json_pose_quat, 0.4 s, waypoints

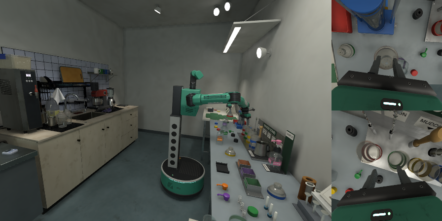R 665 -19 171, 19 9 -98, 45 -89 0, 58. L 559 370 209, 20 -3 -98, -14 -99 0, 35. Base. Camera 213 -1768 605, -25 95 -20, 96 27 4
{"right": {"position": [0.665, -0.019, 0.171], "rotation": [0.023, -0.967, -0.230, -0.105], "gripper": 0.058}, "left": {"position": [0.559, 0.370, 0.209], "rotation": [0.008, 0.992, -0.070, 0.101], "gripper": 0.035}, "base": [0.000, 0.000, 0.000]}

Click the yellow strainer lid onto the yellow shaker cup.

{"right": {"position": [0.623, -0.113, 0.173], "rotation": [0.016, -0.982, -0.155, -0.104]}, "left": {"position": [0.595, 0.296, 0.220], "rotation": [0.008, 0.992, -0.074, 0.105], "gripper": 0.022}}
